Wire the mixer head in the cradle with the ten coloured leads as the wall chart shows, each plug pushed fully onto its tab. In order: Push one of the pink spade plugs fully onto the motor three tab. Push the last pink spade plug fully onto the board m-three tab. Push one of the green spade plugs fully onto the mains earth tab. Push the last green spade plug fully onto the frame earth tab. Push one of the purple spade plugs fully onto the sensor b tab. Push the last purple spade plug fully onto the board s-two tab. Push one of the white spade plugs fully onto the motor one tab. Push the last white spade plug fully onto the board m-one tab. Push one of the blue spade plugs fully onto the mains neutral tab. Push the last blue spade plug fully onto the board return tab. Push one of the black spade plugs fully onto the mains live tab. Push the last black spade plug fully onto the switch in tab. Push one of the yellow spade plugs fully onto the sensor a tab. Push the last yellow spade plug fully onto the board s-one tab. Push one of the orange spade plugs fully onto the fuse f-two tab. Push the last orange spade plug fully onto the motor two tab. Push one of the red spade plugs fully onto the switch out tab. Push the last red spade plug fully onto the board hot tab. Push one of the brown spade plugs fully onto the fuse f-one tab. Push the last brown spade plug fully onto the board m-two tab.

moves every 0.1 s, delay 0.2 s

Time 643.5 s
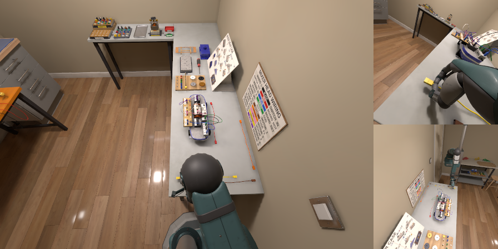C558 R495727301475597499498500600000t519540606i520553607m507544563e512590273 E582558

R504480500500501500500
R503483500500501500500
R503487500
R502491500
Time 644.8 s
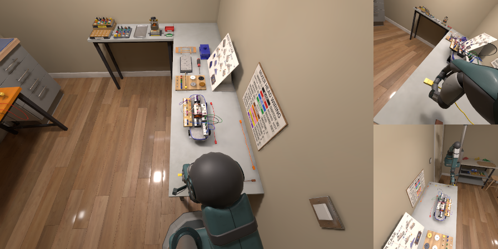C558 R499709301475597500501500600000t518540606i519553607m507545563e517572267 E582558

R510446499500503500500t502515490i503486490
R511445499500503500500t502518488i504484488
R511445500500503500500t503520486i505481486
R510445501t503522483i505480484
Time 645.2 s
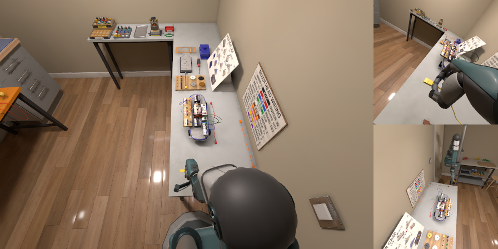C558 R504684301475597502506500600000t518540606i519553607m507545563e525549249 E582558

R510445501500502499500t504524481i506478482
R508445503500501499500t504526480i506477481
R506445508501499498500
R502446514503495496500
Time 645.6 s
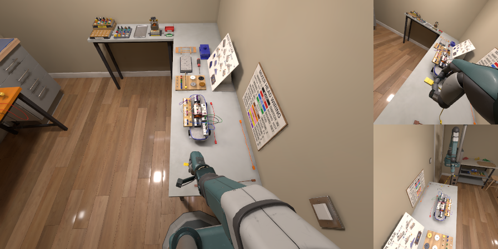C558 R508663301476597503508499600000t518541606i519552607m507545563e530537233 E582558

R498448519504492494500t504523482i505479483m500501499
R494450524505490492500t503520486i504481487m500501498
R491452527506488492500t502516489i503485490
R490453529506488491500t502513492i503487492
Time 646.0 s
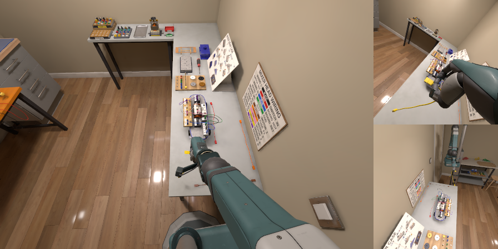C558 R508641308482598506500494600000t518541606i519552607m507545562e535531215 E582558

R489453530507487491500
R489454529507487490500m500500501
R489455529507488490500t501514491
R489456531507489491500
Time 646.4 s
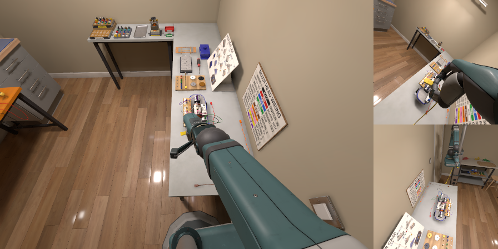C558 R505620320494599513480486597000t518540607i519552608m507546561e535530211 E582558

R488457533507489491500t501515490i503486490
R487463537506490492500
R486470542505492494500
R484480548504495496500m500499501
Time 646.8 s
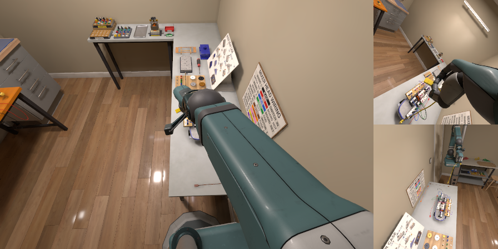C558 R500602334505597522462482591000t518540607i519552608m507546562e534531215 E582558

R484489552503497498500
R484495553t502518488i504484488
R484499551t502520486i504481486
R486500547501500500500t503522483i505479483
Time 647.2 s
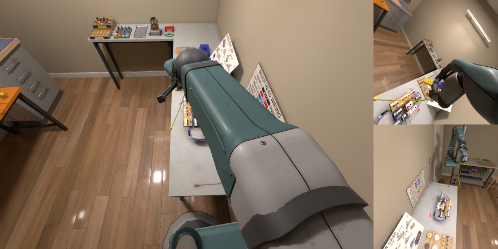C558 R494594355509596526455480587000t518540607i519552608m507545563e530536231 E582558

R487500542t504524481i506478481
R490500535t504527478i506476479
R492500528
R494499520t504525479i506477480
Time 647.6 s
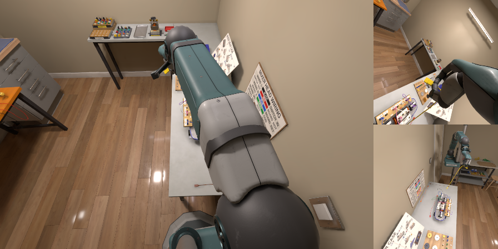C558 R487594376509596526454481587000t518541607i519552608m507545563e523553254 E582558

R495499514t503522483i505479484m500501499
R498499507501500500500t502519487i504482487m500501498
Rt502515490i503486490
Rt502514491i503487491
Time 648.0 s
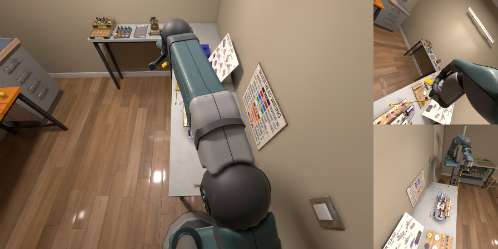C558 R485594383509596527454480587000t518541607i519552608m507545562e521561260 E582558

Rm500500501
hold
B499500498
B495500495
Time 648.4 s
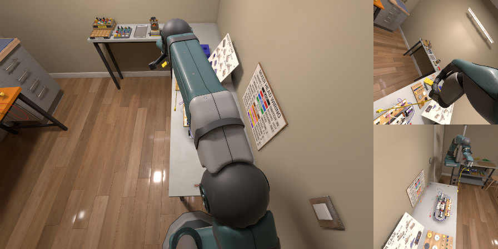C558 R486594383509596527454480587000t518541607i519552608m507546561e521561261 E582558

B491500490
R498500500 B486500485
B481500479
R501500500 B476501474
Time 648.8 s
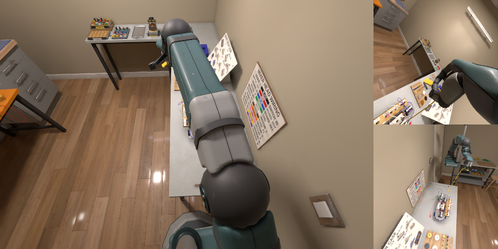C558 R485594383509596527454480587000t518541607i519552609m507546562e521562261 E582558

B472501469
B467501466
B463501462
B459502457
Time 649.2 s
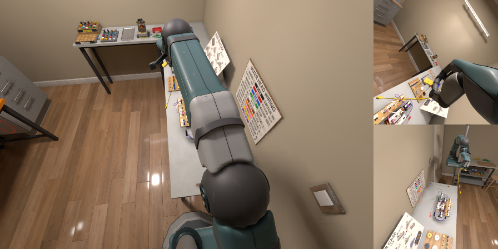C558 R486594383509596527454480587000t518541607i519552609m507546562e522562261 E582558

R500500500 B455502452
B451502449
B447503445
B444503440
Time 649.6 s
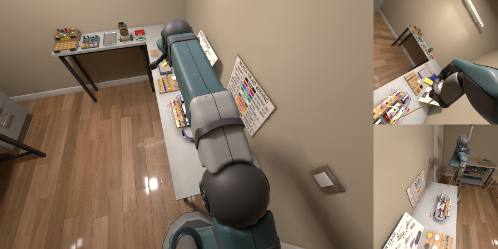C558 R486594383509596527454480587000t518541607i519552609m507546562e522562261 E582558

R501500500 B441503438
B438504436
Rt502514491 B435504431
B433505430
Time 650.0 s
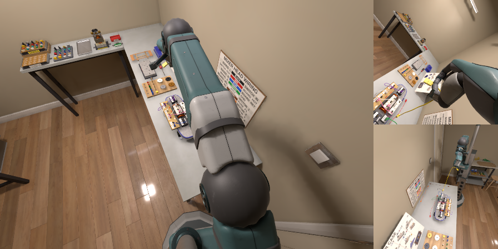C558 R486594383509596527454480587000t518541607i519553609m507546562e521562261 E582558

B431505428
B429505426
B428505425
B426506422
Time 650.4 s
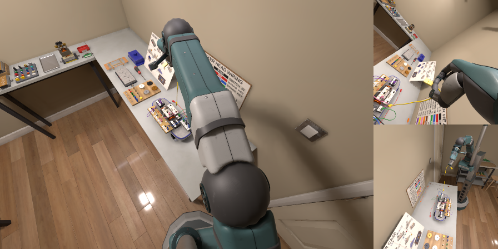C558 R486594383509596527455480587000t518541607i519553609m507546562e523562261 E582558

B425506421
B424506422
B424506422
B424506421
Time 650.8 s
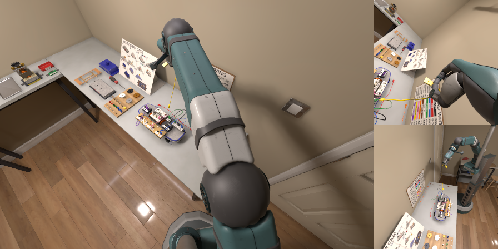C558 R486594383509596527454480587000t518541607i519553609m507546562e523562262 E582558

B424506420
B424506421
B425506422
B427506424
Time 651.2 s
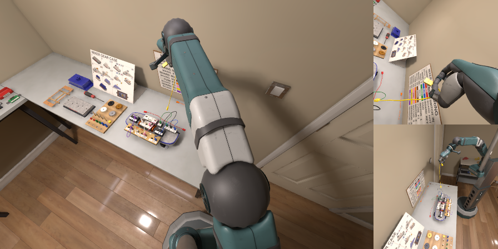C558 R486594383509596527454480587000t518541607i519553609m507546562e523562262 E582558

B428506425
B429506427
B432506430
B434505433
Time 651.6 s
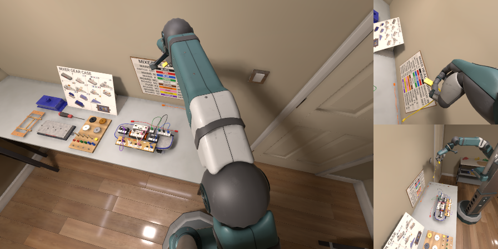C558 R486594383509596527454480587000t518541607i519553609m507546562e523562261 E582558

B436505437
B439504439
B442504443
B445504447
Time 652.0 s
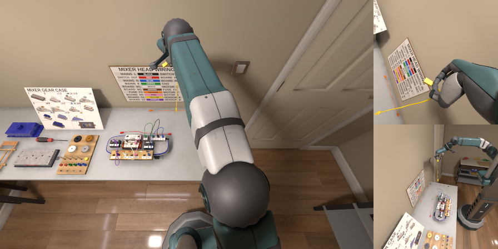C558 R486594383509596527454480587000t518541607i519553609m507546562e523562261 E582558

R501500500 B449503450
B453503455
B456502459
R501500500 B460502463
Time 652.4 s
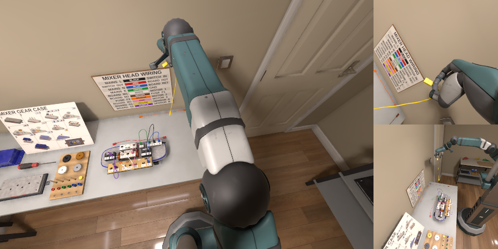C558 R486594383509596527454480587000t518541607i519553609m507546562e523561261 E582558

B465501468
B469501473
R501499500 B473501477
B477501481
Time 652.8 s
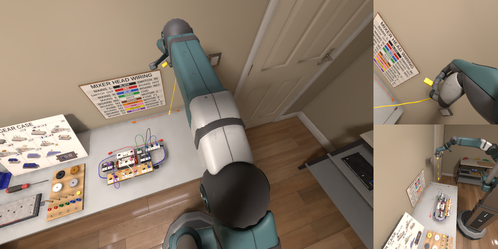C558 R486594383509596527454480587000t518541607i519553609m507546562e522561261 E582558

R500500500 B482500486
R499500500 B487500491
B492500493
B496500496
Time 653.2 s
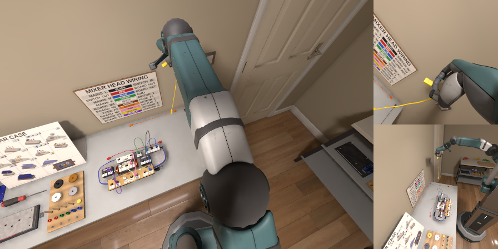C558 R486594383509596527454480587000t518541607i519553609m507546562e522562261 E582558

B494500504
R501500499 B484500517
B470499536
R494500498t502515491i503485490m500499501 B457498556
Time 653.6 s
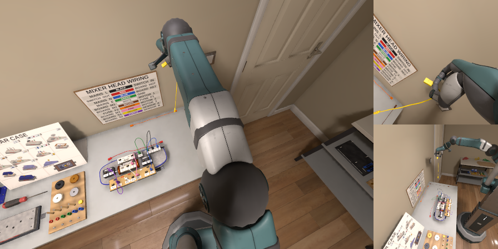C558 R485594383508596527454480587000t518541607i519553609m507546562e521562261 E582558

R492500498t503518488i504483487 B448496568
R498499499t502515490i503485489 B442496574
Rt502514491i503486490 B440495575
R501499499 B442495573
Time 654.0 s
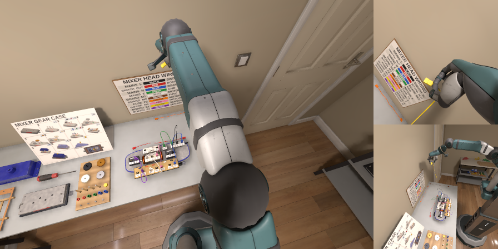C558 R484594383508596527454480587000t518541607i519552609m507545563e526561261 E582558

B446495567
B455496554
R504499499 B467497539
B481498522
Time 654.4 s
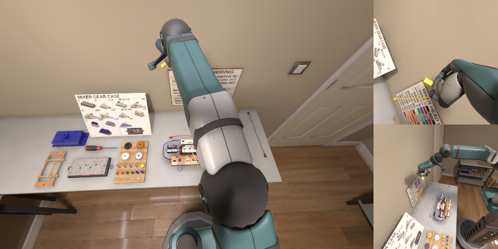C558 R485594383509596527454480587000t518541607i519553609m507545563e522562261 E582558

R505499500
R505499500
hold
hold
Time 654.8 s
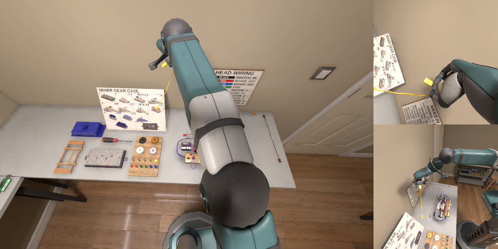C558 R486594383509596527454480587000t518541607i519553609m507545563e521562261 E582558

hold
R499500500
hold
hold
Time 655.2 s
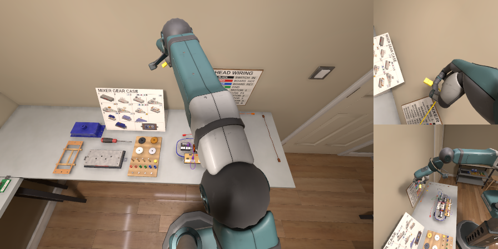C558 R486594383509596527454480587000t518541607i519553609m507545563e521561261 E582558

hold
hold
B500500500
hold
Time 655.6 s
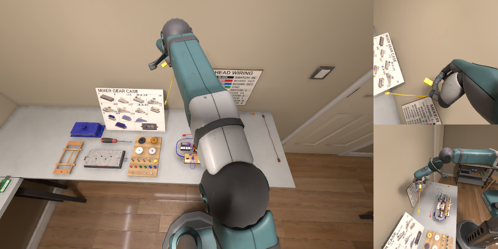C558 R485594383509596527454480587000t518541607i519553609m507545563e521562261 E582558

hold
hold
hold
hold
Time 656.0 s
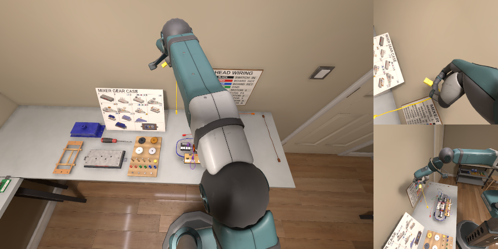C558 R485594383509596527454480587000t518541607i519553609m507545563e521562261 E582558

hold
hold
hold
hold
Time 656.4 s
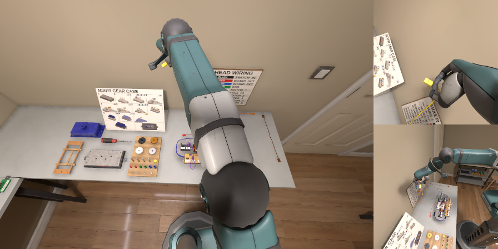C558 R485594383509596527454480587000t518541607i519553609m507545563e521562261 E582558

hold
hold
hold
hold
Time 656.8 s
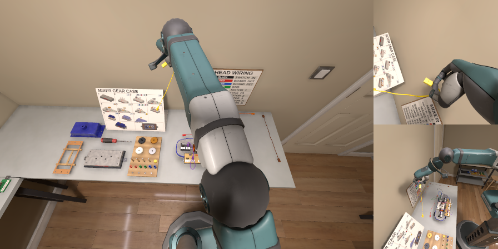C558 R485594383509596527454480587000t518541607i519553609m507545563e521562261 E582558

hold
hold
hold
hold
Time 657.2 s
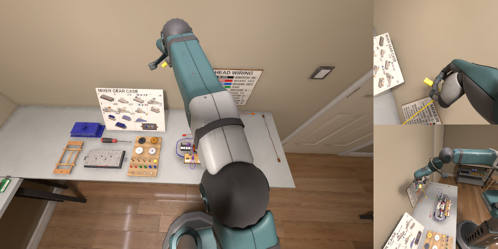C558 R485594383509596527454480587000t518541607i519553609m507545563e521562261 E582558

hold
hold
hold
hold
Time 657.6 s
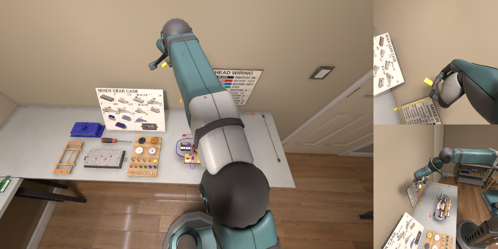C558 R485594383509596527454480587000t518541607i519553609m507545563e521562261 E582558

hold
hold
hold
hold
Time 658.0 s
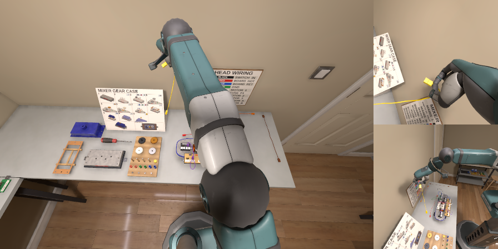C558 R485594383509596527454480587000t518541607i519553609m507545563e521562261 E582558

hold
hold
hold
hold
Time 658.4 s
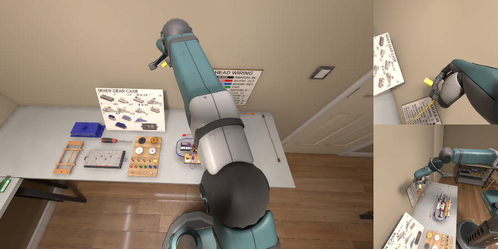C558 R485594383509596527454480587000t518541607i519553609m507545563e521562261 E582558

hold
hold
hold
hold
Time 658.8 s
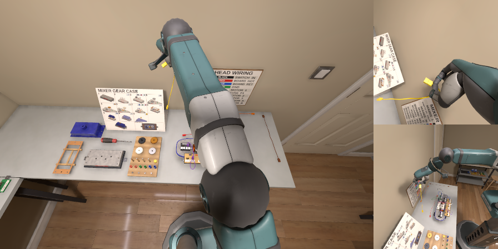C558 R485594383509596527454480587000t518541607i519553609m507545563e521562261 E582558

hold
hold
hold
hold
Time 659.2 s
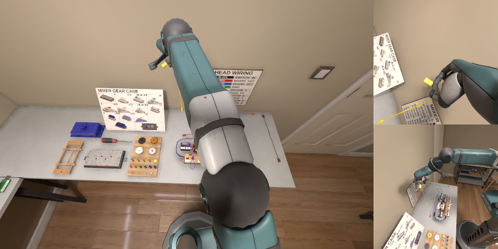C558 R485594383509596527454480587000t518541607i519553609m507545563e521562261 E582558

hold
hold
hold
hold
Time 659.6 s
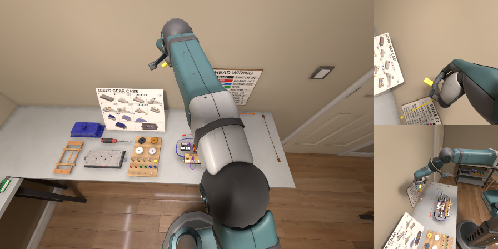C558 R485594383509596527454480587000t518541607i519553609m507545563e521562261 E582558

hold
hold
hold
hold
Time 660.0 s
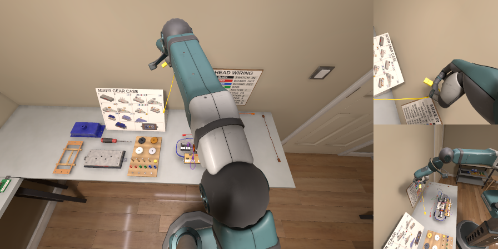C558 R485594383509596527454480587000t518541607i519553609m507545563e521562261 E582558

hold
hold
hold
hold
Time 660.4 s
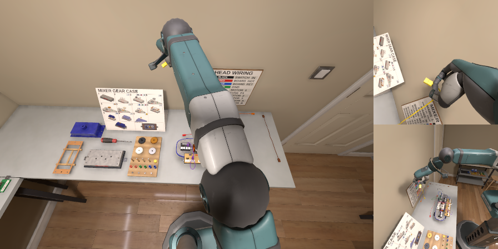C558 R485594383509596527454480587000t518541607i519553609m507545563e521562261 E582558

hold
hold
hold
hold
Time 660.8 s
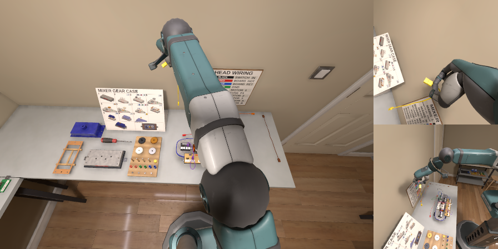C558 R485594383509596527454480587000t518541607i519553609m507545563e521562261 E582558

hold
hold
hold
hold
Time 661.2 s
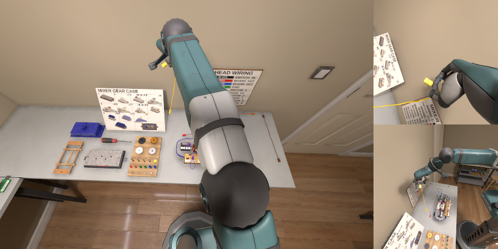C558 R485594383509596527454480587000t518541607i519553609m507545563e521562261 E582558

hold
hold
hold
hold
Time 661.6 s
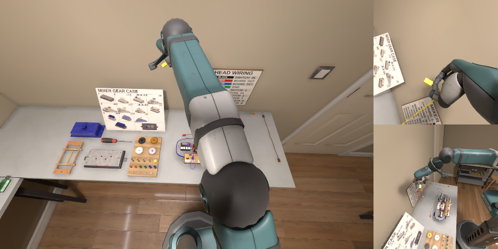C558 R485594383509596527454480587000t518541607i519553609m507545563e521562261 E582558

hold
hold
hold
hold
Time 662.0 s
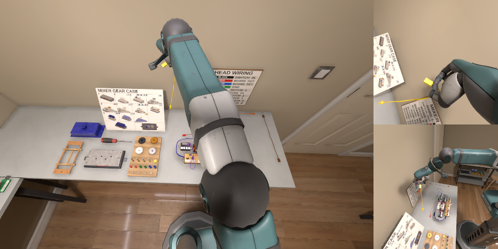C558 R485594383509596527454480587000t518541607i519553609m507545563e521562261 E582558

hold
hold
hold
hold
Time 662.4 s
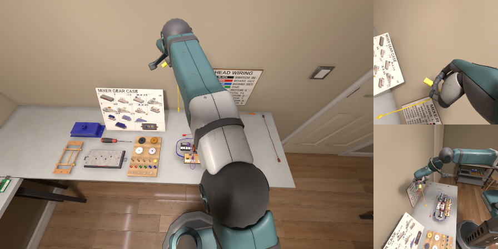C558 R485594383509596527454480587000t518541607i519553609m507545563e521562261 E582558

hold
hold
hold
hold
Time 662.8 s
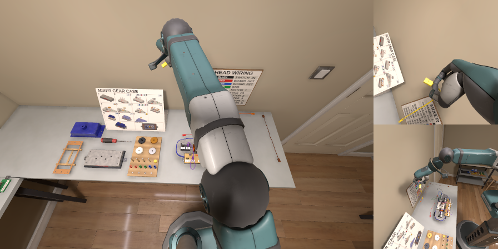C558 R485594383509596527454480587000t518541607i519553609m507545563e521562261 E582558

hold
hold
hold
hold
